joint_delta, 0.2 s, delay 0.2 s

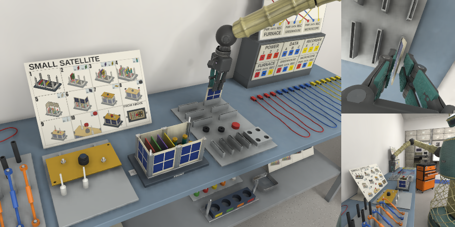R joints 130 48 20 95 -63 -54 -41, 748 -484 907, 1 0 -100, 89 -46 1, 18. Torso joints 657. Camera 333 580 1518, 42 -70 -57, -82 -56 9

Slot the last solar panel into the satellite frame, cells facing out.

R501504506500495492502482 T498
